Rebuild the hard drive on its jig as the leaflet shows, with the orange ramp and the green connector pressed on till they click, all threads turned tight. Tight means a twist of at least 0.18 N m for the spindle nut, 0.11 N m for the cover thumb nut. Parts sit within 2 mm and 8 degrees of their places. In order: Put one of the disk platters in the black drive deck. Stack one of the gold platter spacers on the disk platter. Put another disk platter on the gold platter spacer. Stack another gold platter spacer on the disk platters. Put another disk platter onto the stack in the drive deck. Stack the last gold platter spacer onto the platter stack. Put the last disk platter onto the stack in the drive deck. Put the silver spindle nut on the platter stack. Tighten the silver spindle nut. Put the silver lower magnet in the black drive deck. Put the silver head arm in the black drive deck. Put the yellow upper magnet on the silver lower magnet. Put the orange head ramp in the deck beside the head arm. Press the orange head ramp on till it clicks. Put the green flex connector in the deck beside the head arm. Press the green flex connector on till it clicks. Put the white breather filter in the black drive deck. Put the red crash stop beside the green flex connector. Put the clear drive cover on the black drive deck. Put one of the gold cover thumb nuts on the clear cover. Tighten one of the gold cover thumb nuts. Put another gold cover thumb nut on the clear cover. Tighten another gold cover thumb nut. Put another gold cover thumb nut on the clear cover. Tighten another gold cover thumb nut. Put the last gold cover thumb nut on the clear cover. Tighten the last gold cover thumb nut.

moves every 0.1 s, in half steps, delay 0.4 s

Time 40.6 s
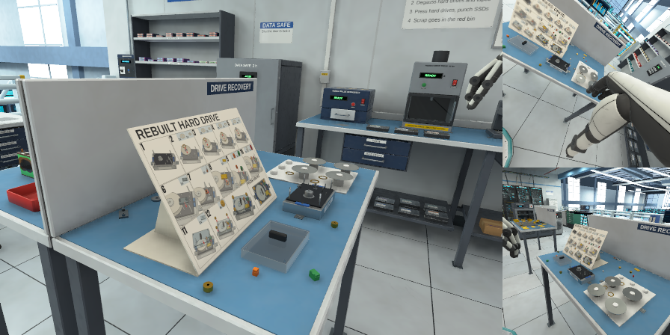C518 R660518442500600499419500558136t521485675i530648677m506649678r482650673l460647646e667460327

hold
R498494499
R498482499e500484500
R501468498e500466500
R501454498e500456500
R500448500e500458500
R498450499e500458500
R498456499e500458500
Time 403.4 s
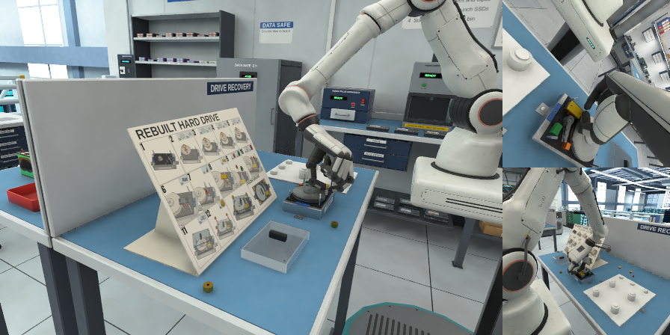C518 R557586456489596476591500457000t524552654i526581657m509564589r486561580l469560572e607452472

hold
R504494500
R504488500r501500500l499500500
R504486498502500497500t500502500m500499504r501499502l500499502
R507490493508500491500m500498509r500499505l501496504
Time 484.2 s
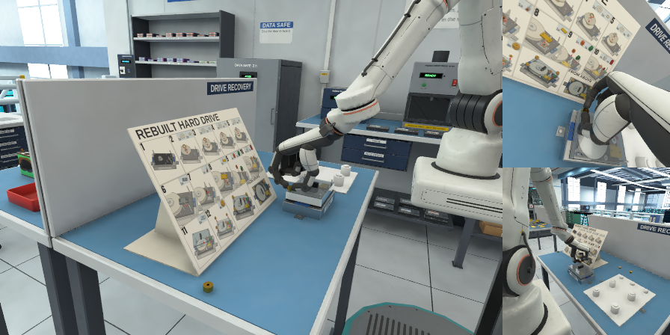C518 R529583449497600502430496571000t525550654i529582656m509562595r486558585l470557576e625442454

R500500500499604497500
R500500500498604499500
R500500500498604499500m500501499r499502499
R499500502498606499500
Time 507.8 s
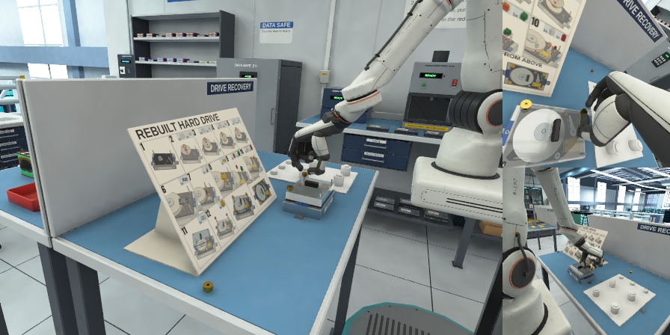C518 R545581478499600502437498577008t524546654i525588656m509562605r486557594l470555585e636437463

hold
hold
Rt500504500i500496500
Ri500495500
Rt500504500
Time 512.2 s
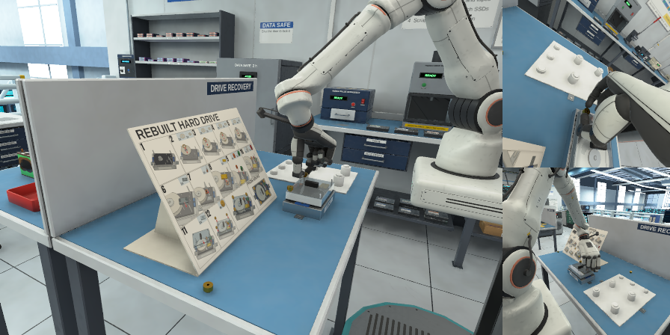C518 R544583477502600502557497582007t525546654i525587656m509563598r486558585l469557577e605453458

R502496504501402503500m500500503r500500503
R503498502499408502500r500500503l501500502
R507498500499444502500m500499502l500499502
Rr500499502
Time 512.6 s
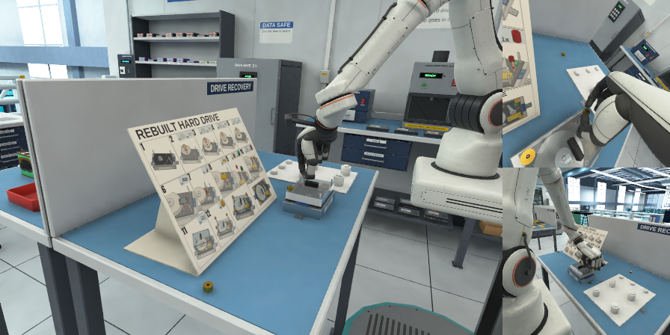C518 R544583478500600504475497597008t524545654i525587657m509563603r486558590l469557581e625441459

R502498501501498503500
Rl501499501
R502500501
hold
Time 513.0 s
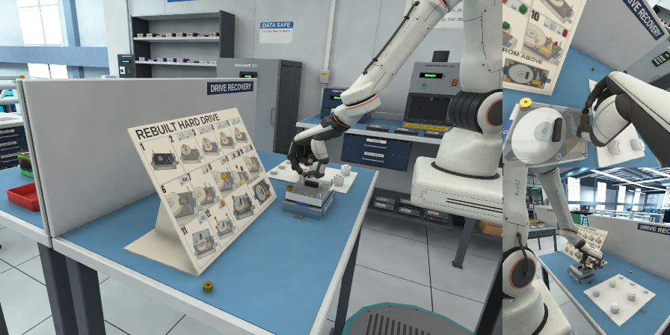C518 R545583478499600503436497577008t524545654i525587657m509562605r486558592l469556584e634438462

hold
Rt500503501i500497500
Rt500505501i500495500
Rt500505500i500494500
Rt500499500i501494500
Rt501503498i501496498l500500499
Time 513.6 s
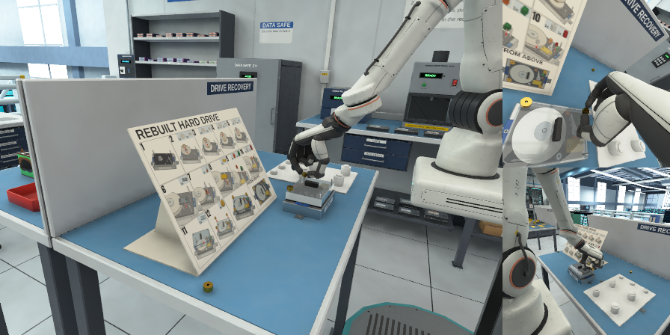C518 R545583478498600503436497577008t524545654i525587657m509562605r486557593l470555585e634438462

Rt501511494i502490493m500500496r500500496l500501497
Rt502519491i503484489m500499495l501500496
Rt502519491i503483490r500500496l501501496
R502496501500508500500t503519491i504482490m500500495r500500496l501501496
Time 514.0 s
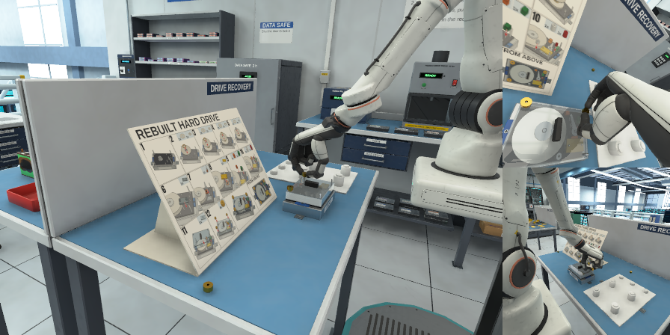C518 R545583478498600503436497577003t524548655i525583658m509561605r486557593l470555585e634438462

R500496500499544502500m500500495r500500496
R499496497499584502500r500501496l501501497
R499498494500604500500m500500496r500501496l500501497
R498498496499606497500t506519490i495484490m500500496r499501496l500501497
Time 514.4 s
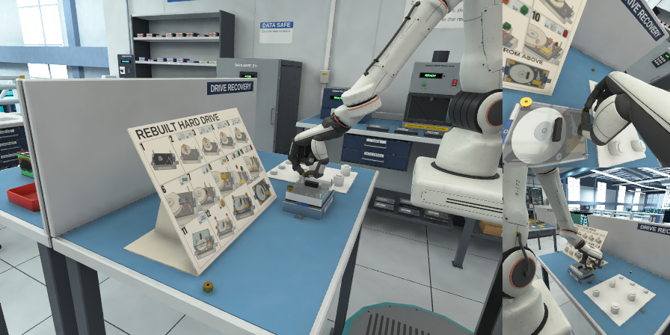C518 R545583478499600503437497577000t524550654i526582656m509561600r486557589l470556580e634438462

R498498496499606497500
R497498498498608499500t507519490m500501497r499501497l500501497
R499500497498608499500
R498500499498608499500
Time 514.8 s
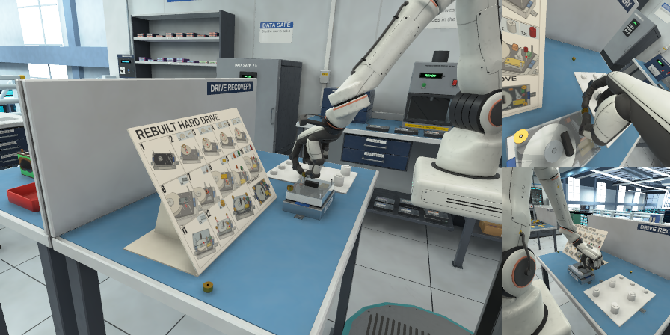C518 R545582478499600504493496600000t521550654i535580656m509561594r486558584l470558576e619444457

R498500499498606499500t506519490m500502498r500502499
R497500501497604501500
R497500501497606501500
R498500503497608501500
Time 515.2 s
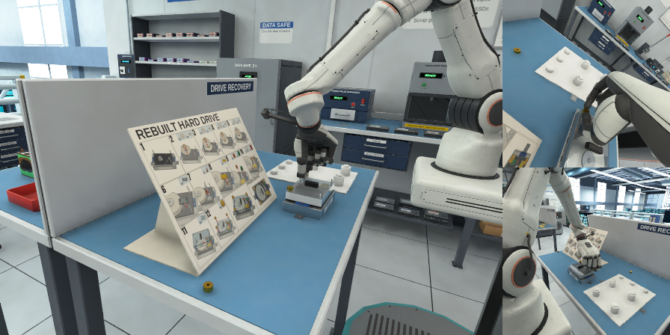C518 R545582477502600504559496580000t523550654i527582657m509562591r486558581l469559573e606452457

R498500503497608501500
R498500503497598501500
R500498504497564501500
hold
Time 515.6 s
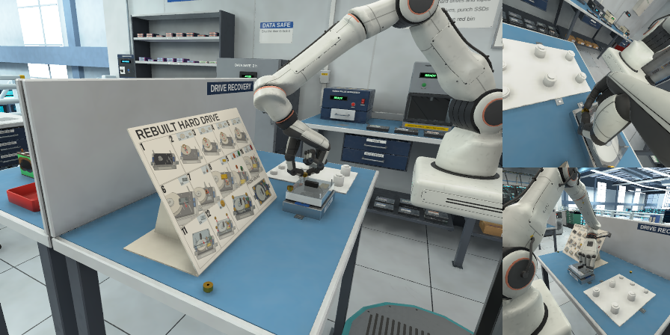C518 R544582476503600502599496514001t524550654i527582657m509564589r486560580l469559573e596461466

hold
hold
hold
R502498504500496500500t503510496i501491496
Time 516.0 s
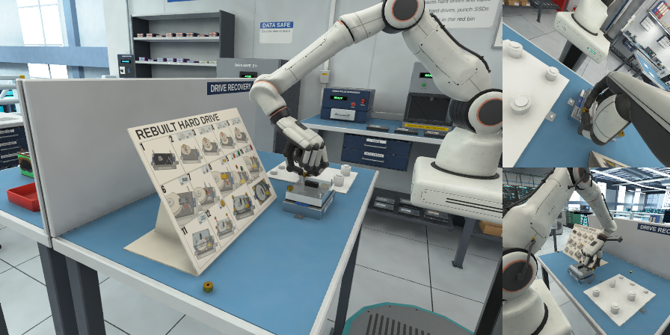C518 R544583476504600499586496449001t524550654i527582657m509564589r486560580l469559573e595462476

R502498504500490500500t500499500i500499500
R502498504500480500500i500501500
R503500502500464500500t500498500i500501500
R503500502500438500500t500498500i500501499
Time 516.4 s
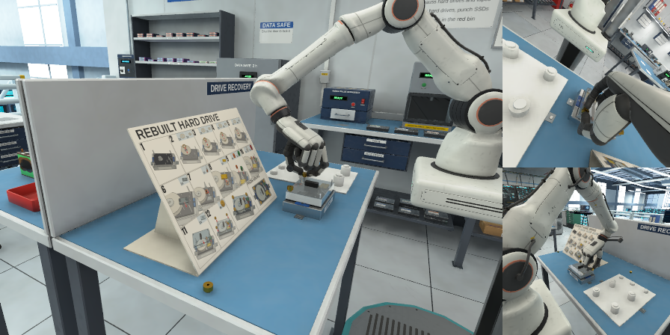C518 R544583476503600499586496449001t524550654i527582657m509564589r486560580l469559573e595462476

R504500500500412500500t500497500i500502499
R503498499502402501500t500496500i500502499
R504498500503402499500t500498500
R504496500503402499500i499502500m500499505r500499502l500499502
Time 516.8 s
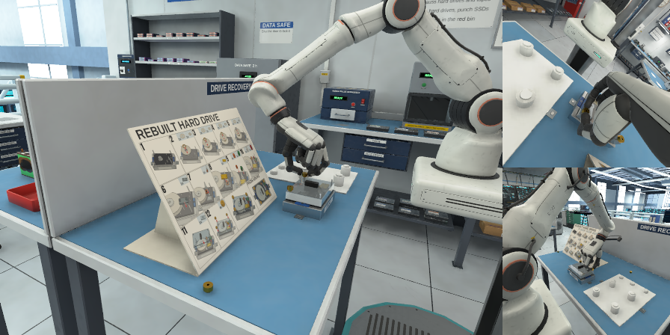C518 R544583477504600499595496469004t524548654i527584657m509564589r486560580l469559573e595462474

R506498501503402499500t500501500m500499508
R506496501502400501500m500499508r500498508l501497507
R503496502502400501500i499500500m500500508l501499505
R503496502503402502500m500499508l500499503
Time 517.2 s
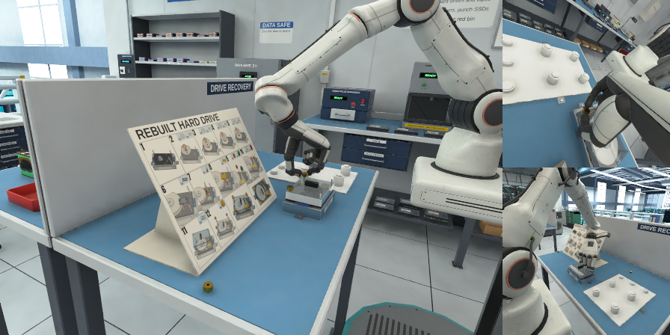C518 R544583477503600500592497540009t524545654i527587656m509564589r486560580l469559573e597459464

R503498502502402501500r500500503l500500502
R503498502502402501500m499500503r500500503l500500502
R503496502501402503500m499500502r500500503l501500502
R503496502501402503500r500500503l501500502
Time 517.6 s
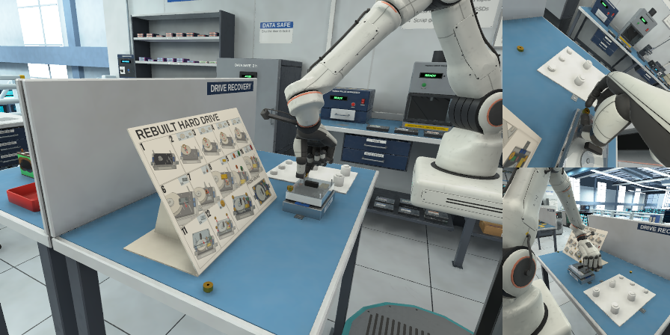C518 R544583477502600502540497592008t524546654i525588656m509562600r486558588l469557579e608450457

R505496503501408503500m500500501r500500503l501500502
R504498500501444503500l500500502
R506498499499480502500r500499501l500500502
Rl500499502
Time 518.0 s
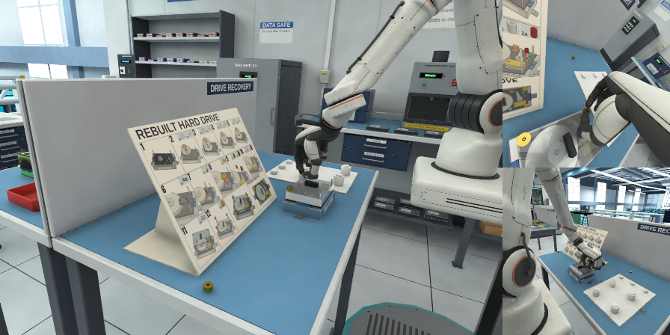C518 R544583478500600503466497594007t524546654i525588657m509562605r486558591l469556581e625441459

Rl501499501
R502500501
hold
hold
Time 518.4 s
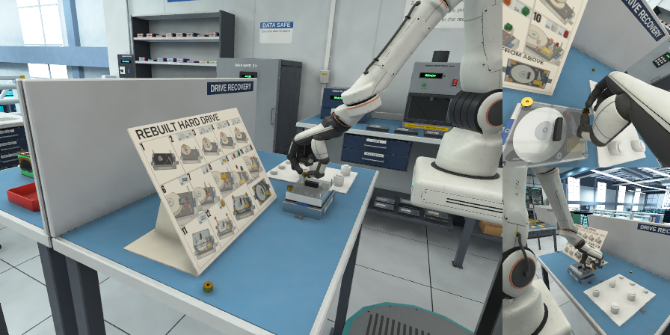C518 R545582478499600502436497577007t524546654i525588657m509561605r486557594l469556584e635438462

hold
Rt500505500i500495500
hold
Ri500495500
Rt501501499i501497498
Rt501508496i502490495m500500497r500501497l500501497
Rt502515492i503483491m500500495r500500496l501500496
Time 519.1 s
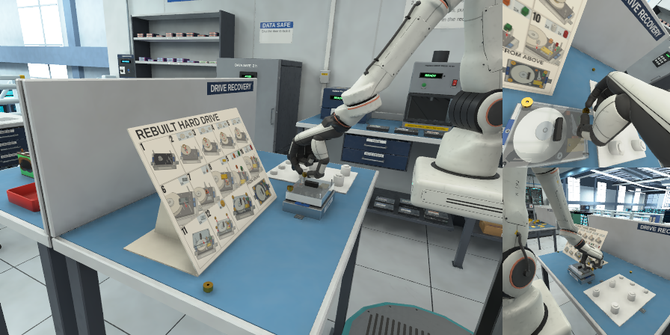C518 R545583478499600502436497577004t524548654i525586657m509561605r486557594l470555584e634438462

R501498503502524501500t502517491i503482490r500500496l501501496
R501498503502566501500t503518491i504482490m500500495r500500496l501501496
R502498501500596500500t502519491m500500496r500500496
R501500498498606499500i503483491m500500496r500501496l500501497
R498500499498606499500m500500496r500501496l500501497
R500500500498608499500m500500496r499501496l500501497
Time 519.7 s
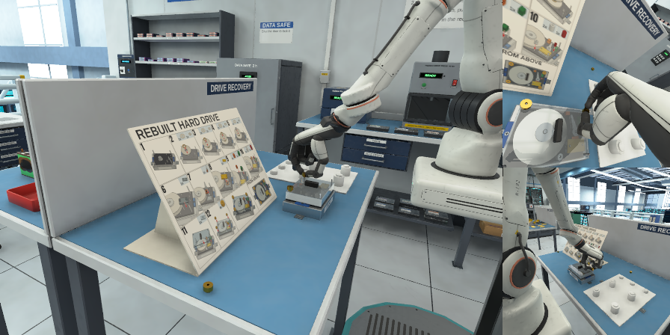C518 R544583478498600503447497585001t525550654i526582656m509561600r486557589l470556580e630439460

R503500499498606499500m500500496r499501496l500501497
R501500498499606497500t505519490m500501496l500501497
R500500500498608499500
R500500500498608499500m500502498r500502498
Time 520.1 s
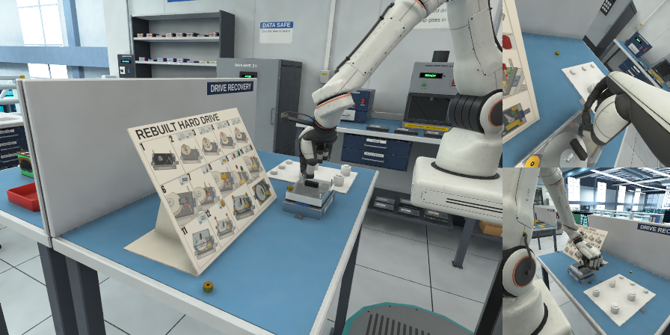C518 R544582478500600503514497599001t523550654i526582656m509562595r486558585l470558577e617445457

R499500502497606501500
R499500502497606501500
R498500503499604502500r499502499
R498500503499606502500
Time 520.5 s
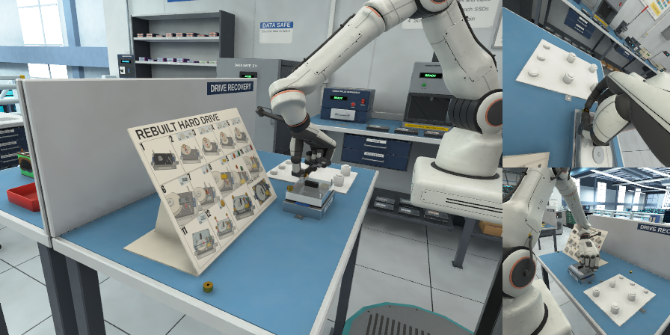C518 R544582477503600503581496559001t524550654i526582656m509562590r486558581l469559573e601456460

R500500504497584501500
R500500504497542501500
hold
hold
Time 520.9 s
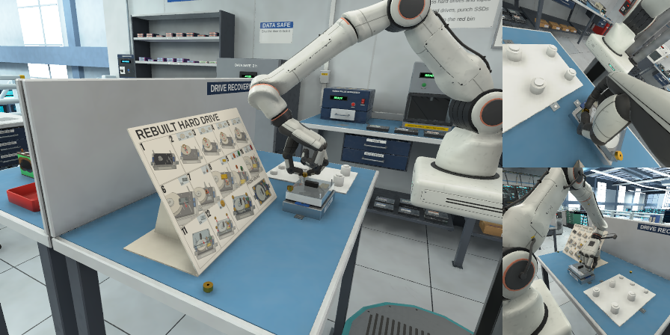C518 R544582477504600501599496484002t525550654i526582656m509564589r486560580l469559573e594462470

hold
hold
R502500504499496502500t501510496i502491496
R502500504499490502500t500499500i500499500
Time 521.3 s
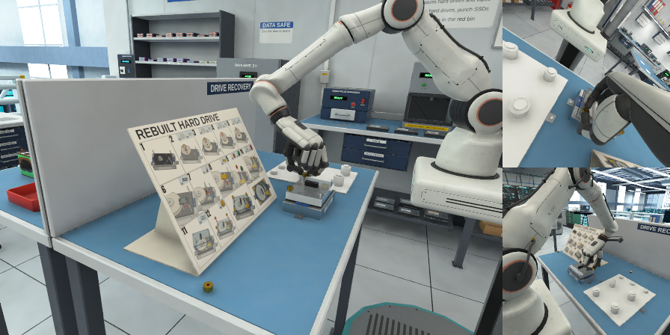C518 R544583477504600499585496448002t526550654i526582656m509564589r485561580l469559572e595462476

R502500504500478500500i500501500
R502500501502464501500t500498500i500501500
R503500499502438501500t500498500i500501499
R504498500502412501500t500497500i500502499
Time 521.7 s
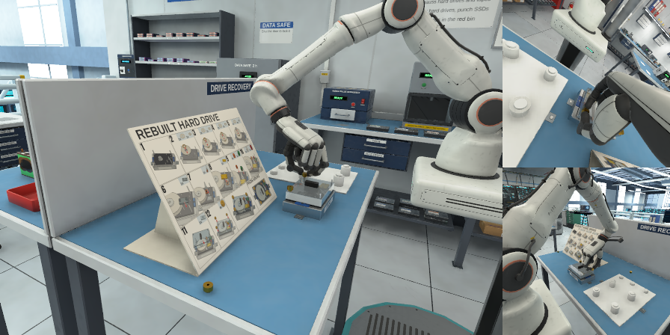C518 R544583477504600498586496450002t526550654i526583657m509564589r485561580l469559572e595462476

R504498500503402499500t500498500
R504498500503400499500i500501500
R504498500503400499500i500501500m500499503r500499502l500499502
R506496501503400499500t499500500m500499508r501496505l499499502
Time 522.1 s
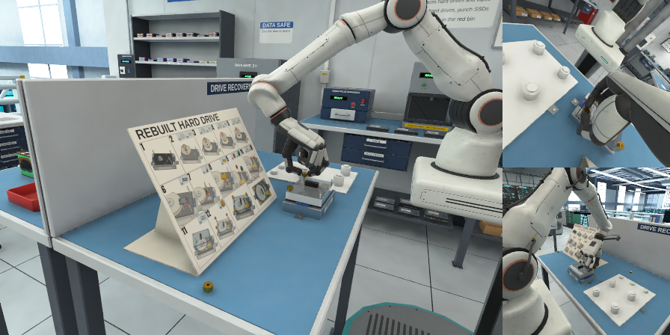C518 R544583477503600499600497493006t526547654i525586656m509564589r485561580l469559572e595462469

R505496503503400499500m500498510r501497509l500497507
R503496502502398501500m500499510r501499505l500499505
R503496502502402501500m500500507r500500503l502497505
R503496502502400501500m500500503r499500503l502498504
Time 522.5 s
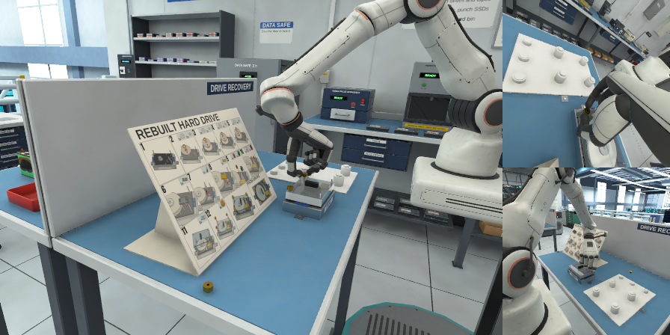C518 R544583477503600501578497563007t525546654i525587656m509563593r486559582l468558574e602456460

R503498502502400501500m500500503l502499504
R503496502501400503500r500500503
R503496502501402503500r500500503l500501502
R505498503501408503500r500500503
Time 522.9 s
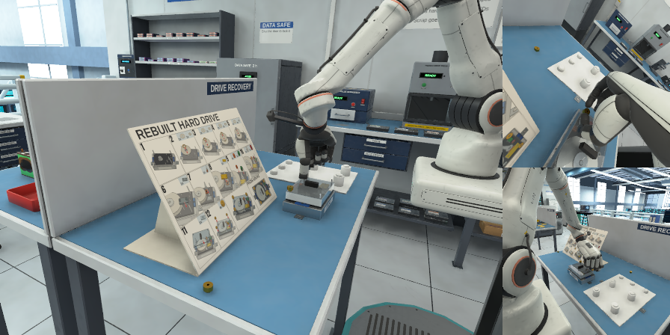C518 R544583478501600503513497599007t525546654i525588656m509562603r486557588l470555581e616446457

R506498501501442503500
R506498499
R501498498501498503500
hold
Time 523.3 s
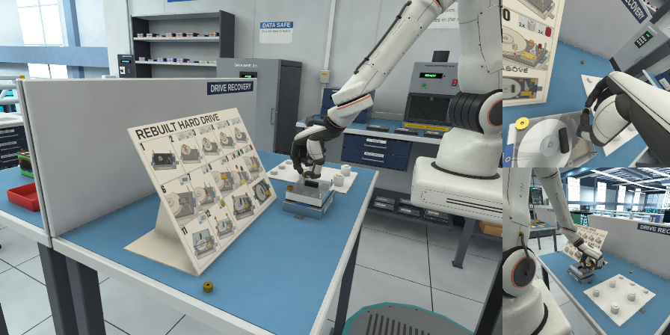C518 R544583478500600503450497587007t525546654i525588656m509561605r486557592l470555584e628440460

hold
Rt500502500i500498500
Rt500504500i500496500
hold
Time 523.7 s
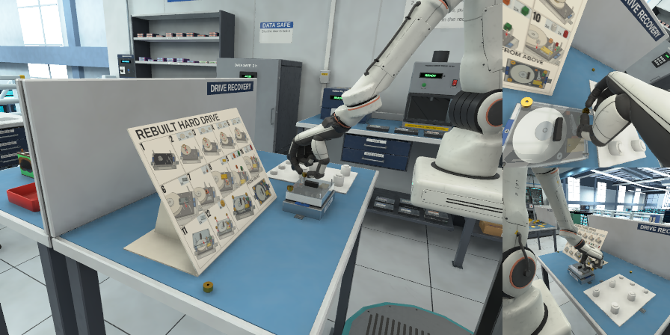C518 R544583478498600503436497577007t525546654i525588656m509561605r486558593l470556584e634438462

Rt500503500i501495500
Rt500501499i500497499
Rt501509496i502491495m500500497r500500497l501500497
Rt502516492i503485491m500499495r500500496l501501496
Rt502518491i503483490r500500496
R502498501500506500500t503518491i503483491m500500495r500500496l501501496
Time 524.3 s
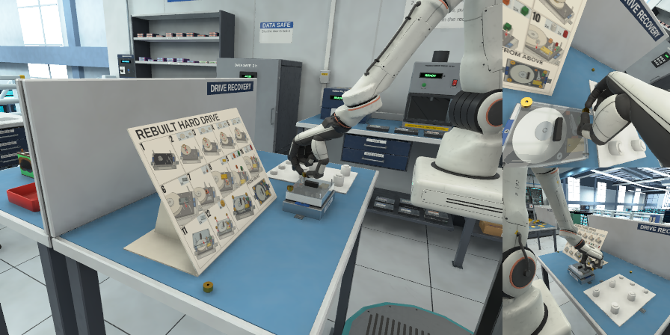C518 R545583478498600503436496577002t525549654i526584657m509561605r486558593l470556584e634438462

R501498503500544500500m500500495r500500496
R501498503500584500500r500501496l501501497
R501500498498602499500t503519491m500500496r500501496l500501497
R499500497498608499500m500500496r500501496l500501497
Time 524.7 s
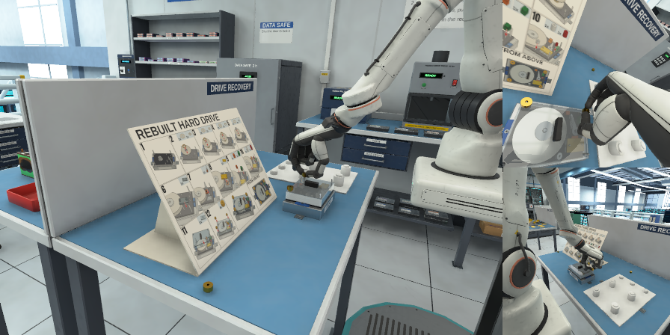C518 R545583478498600503438497578000t524550654i526583655m509561599r486558589l470557580e634438462

R498500499498606499500
R498500499498606499500m500501497r499501497l500501497
R498500499498604499500
R497500501498606499500t504519490m500502498r499502498
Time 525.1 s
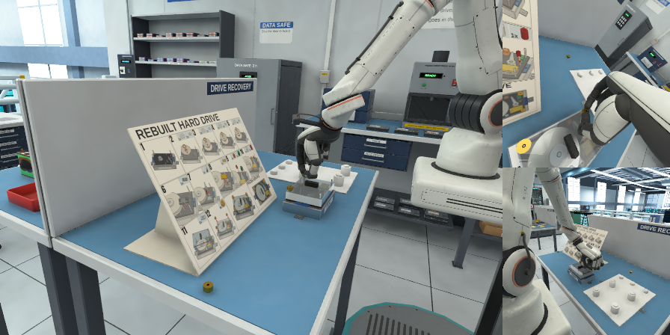C518 R545583478499600503493497600000t524550654i526582656m509561594r486558584l470558576e623442458

R497500501498604499500
R496500502498606499500m500502498r500502499
R498500503497606501500
R498500503497606501500
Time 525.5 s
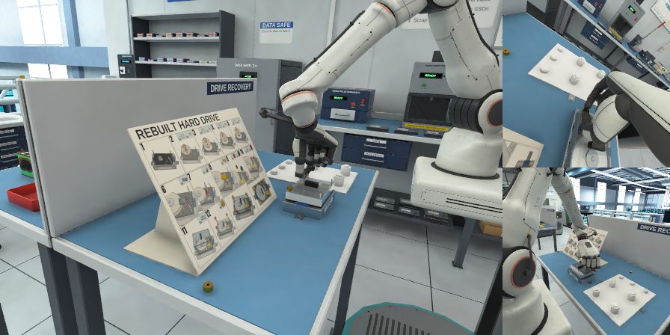C518 R545583477502600503574496567000t523550654i526582656m509562591r486559581l469559573e603455459

R500500504497604501500
R500500504497600501500
R500500504497564501500
hold
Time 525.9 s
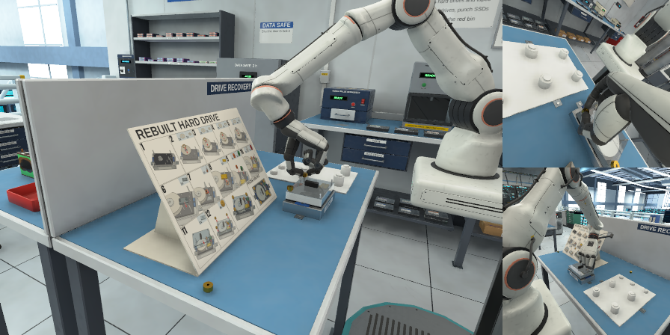C518 R544583476504600501600496504001t524550654i526582656m509564589r486561580l469559573e595461466

hold
hold
R502500504501500503500
hold
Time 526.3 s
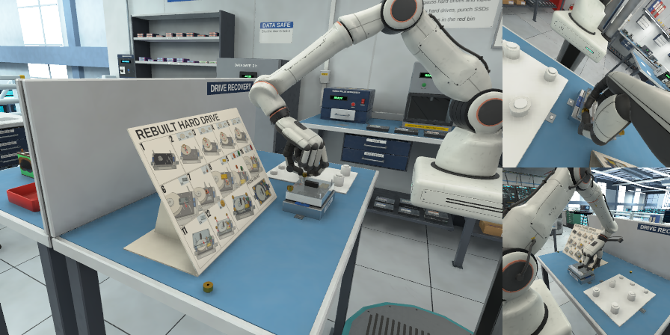C518 R544583476505600499586495449001t524551654i526582656m509564589r486561580l469559572e595463476

hold
R502500504500496500500t504515493i502488494
R502500504500490500500t501505498i500496498
R502500504500478500500t500499500i500501500
